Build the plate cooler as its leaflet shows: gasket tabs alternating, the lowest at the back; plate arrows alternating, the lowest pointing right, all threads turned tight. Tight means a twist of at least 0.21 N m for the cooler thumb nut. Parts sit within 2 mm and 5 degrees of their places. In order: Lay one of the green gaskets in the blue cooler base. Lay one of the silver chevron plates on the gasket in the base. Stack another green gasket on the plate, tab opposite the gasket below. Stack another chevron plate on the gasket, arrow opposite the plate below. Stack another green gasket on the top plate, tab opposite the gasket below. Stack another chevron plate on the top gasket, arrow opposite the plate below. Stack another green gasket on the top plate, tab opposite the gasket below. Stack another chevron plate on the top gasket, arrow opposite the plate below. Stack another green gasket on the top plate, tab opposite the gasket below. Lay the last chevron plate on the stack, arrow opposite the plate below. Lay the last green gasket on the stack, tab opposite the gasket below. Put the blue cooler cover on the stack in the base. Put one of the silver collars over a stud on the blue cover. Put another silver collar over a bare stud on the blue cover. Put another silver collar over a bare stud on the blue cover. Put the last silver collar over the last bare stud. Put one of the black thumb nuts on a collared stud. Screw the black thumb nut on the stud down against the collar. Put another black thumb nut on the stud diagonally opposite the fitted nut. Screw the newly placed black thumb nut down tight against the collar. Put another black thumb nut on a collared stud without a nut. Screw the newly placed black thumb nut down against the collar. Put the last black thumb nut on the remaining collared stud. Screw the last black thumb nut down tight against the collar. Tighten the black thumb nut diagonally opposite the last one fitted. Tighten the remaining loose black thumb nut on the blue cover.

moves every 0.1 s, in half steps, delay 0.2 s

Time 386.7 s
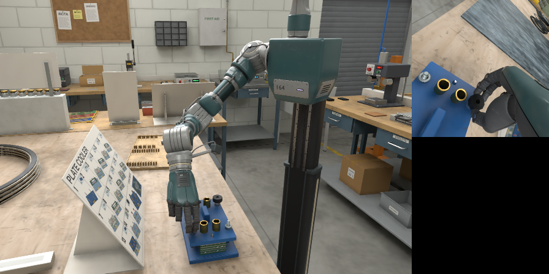C518 R492613414499600502509502400020t514532623i524568625m506565624r490540562l479539556e495570517

R506498500500596500500t501507498i500496499m500497499r499500500l500499500
R506498500500578500500t499500500i500501500m501501500r500500501l500500501
R504498499500530503500t500499500i500502500m501502500
R501498499500474503500t501498500i500502500m501502500
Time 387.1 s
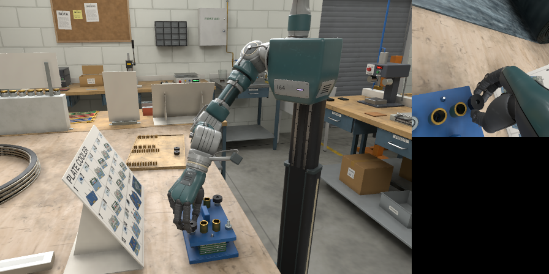C518 R493613414499600501443500418020t514531624i524568625m506564624r490540560l479539555e503578517

R500498497501428501500i500502500m500502500
R500498497500404500500i500501500
R499498499500398500500i500499500
R499496499499398501500i500497500
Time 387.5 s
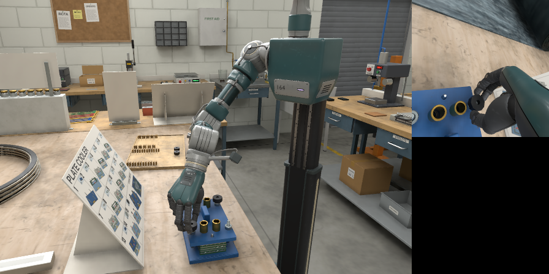C518 R493613414498600502464501407026t515528624i524571625m506567625r491540561l479540556e502577517

R500496497499398501500
R503498497499398499500t499500500r500500501l501500501
R503498497499404499500t500502501i499500500m500496501r499500505l500499504
R506498500499414499500
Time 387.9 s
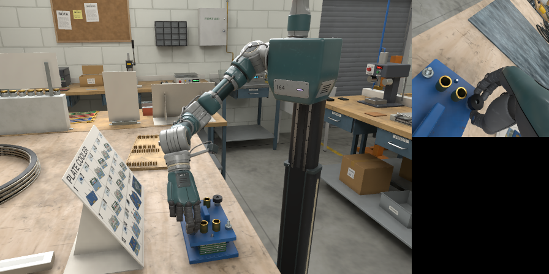C518 R492613414497600501536502407025t515528624i524570625m506568625r491540561l479540556e493568516

R504498502500450500500t501499500i500499500m500499500
R504498502500506500500t501507498i500495499m500498498r500501500
R503498503500556500500t502517495i499490498m500494497r500500497l501501498
R503498506500584500500t503524492i498488497m500490496e498544562
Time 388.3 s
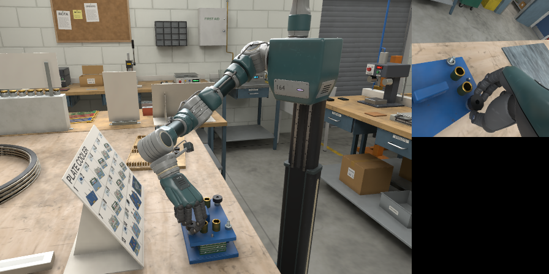C518 R492613413499600501574501433025t515528624i524570625m506566625r490540566l478539560e494560505

R504498504500596500500i498488497m499489496r500500497l501501497
R506498500500602500500t504521492i498485496m499487495r500500497l501500497e521546540
R506498500500604500500
R508500500500604500500r500500497l500500498
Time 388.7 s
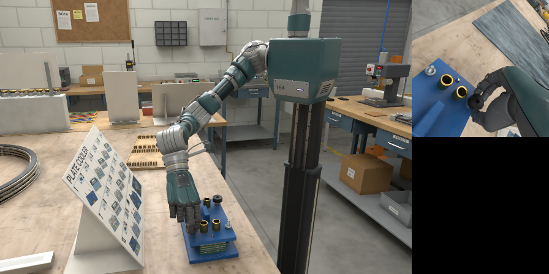C518 R492613414498600501524502403020t514532624i523569625m506565625r490540563l479540557e494568516

R508500500500604500500t502517494i499489497m500492497
R507500499499594501500t501506498i500497499m500498499r500501500l501500500
R507500499499572501500t500499500i500501500m500501500r500500502l500500501
R504500499500518503500i500502500m500502500
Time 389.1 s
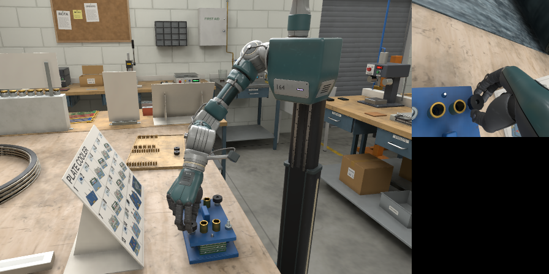C518 R492613414499600501453501412020t514531624i524568625m505564625r490540560l479540554e502577518

R501498499501464501500t501499500i500502500m500502500l500500501
R499498499501422501500t501499500i500503500m500502500
R499498499500404500500t501498500m500502500
R499498499500398500500i499500500m500501500
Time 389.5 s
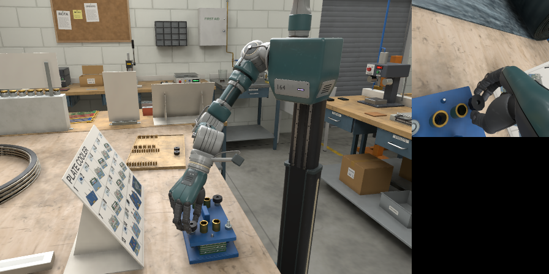C518 R493613414499600501451500413025t514529624i524570625m505567625r490540562l478540556e505579516

R500496497499398501500t500497500i500498500r500500501l501500501
R500496497497400500500m500501500r500500502l500500502
R502498496499400499500t501499500i501500500m501501500r500500504l500499504
R503496497499406499500t501503500i500495500m501496500
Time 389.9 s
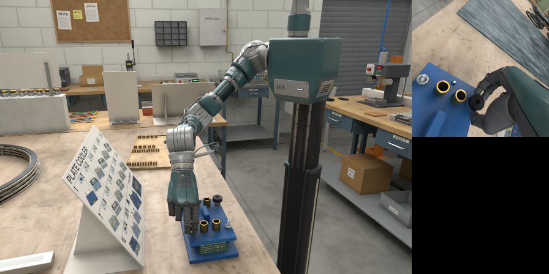C518 R492613414498600502521502402028t514526624i523570625m505568625r490540562l479540556e495570518

R504496499500418500500t501503501i500499500
R504498502500444500500
R504498502500474500500t500499500i500498499m500501500
Rt501509498i499493499m500496499r500501499l500501499
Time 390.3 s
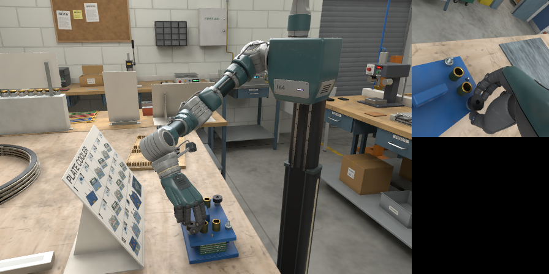C518 R492613413498600501574502433025t515528624i524570626m506566625r490540566l478539560e494561506

Rt501516495i499490498m500493497r500500497l501500497
Rt501513496i499492498l501501497
R501498501500518500500t502514496i499491498m500492497r500500497
R503498503500544500500t503515495i498490497m499491497r500500497l501501497
